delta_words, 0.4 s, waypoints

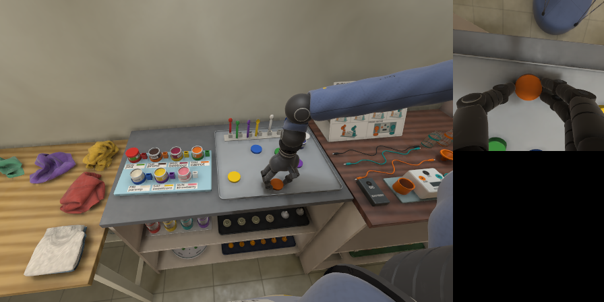R 213 694 481, -1 100 0, -99 -1 -14, 49, tips 0 -37 177, 15 33 179, -15 34 179. Base. Head -15 46. Camera 720, 0 72 69, 100 0 0

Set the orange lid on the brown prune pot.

R up 2 tipaway 0 close 15t500503499i500499499m500498499 B500500500
